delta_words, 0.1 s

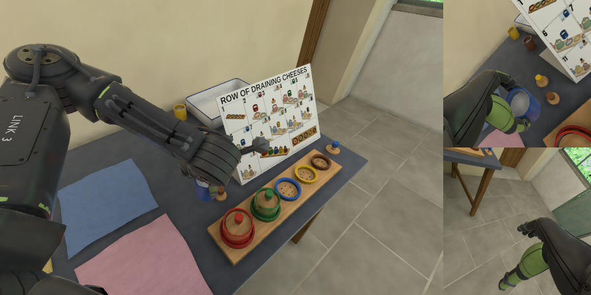R 582 385 -128, 0 100 0, 31 0 95, 96, tips 15 -12 123, 21 106 124, 4 106 125, -13 107 122, -28 104 102. L -41 431 311, 0 100 1, 43 1 -90, 57, tips 15 -10 125, 23 -82 126, 6 -81 125, -10 -42 60, -22 -41 54. Base. Head 18 45. Camera 576, 0 71 71, 100 0 0

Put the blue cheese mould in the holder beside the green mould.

R right 1 down 1 L right 40 up 21 away 9 cw 5 close 15t500496500i500503500m500503499r500500500l500501500 B500500500 E500500
